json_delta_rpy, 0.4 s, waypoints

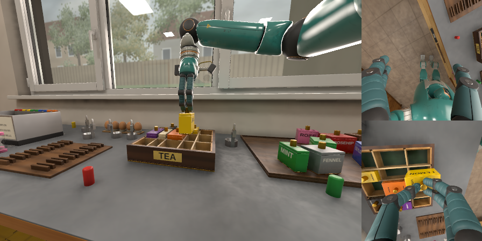R 449 -391 179, -6 11 -99, -50 86 13, 3, tips 0 -10 145, 12 11 146, -12 10 146. L 486 145 416, 0 0 -100, 0 -100 0, 126, tips 0 75 145, 12 -74 147, -12 -74 147. Base. Head -46 9. Camera 165 -67 205, 69 -71 -16, -72 -70 0

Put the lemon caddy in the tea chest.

{"right": {"position": {"x": 2.3, "y": -1.3, "z": -37.5}, "rotation": {"roll": 1.3, "pitch": 0.5, "yaw": -1.3}, "grip": 0.00, "thumb": {"thumb_x": 0.0, "thumb_y": 9.4, "thumb_z": -4.0}, "index": {"index_x": 0.0, "index_y": -6.6, "index_z": -2.7}, "middle": {"middle_x": 0.0, "middle_y": -7.8, "middle_z": -3.0}}, "left": {"position": {"x": -0.1, "y": 0.1, "z": 0.0}}}
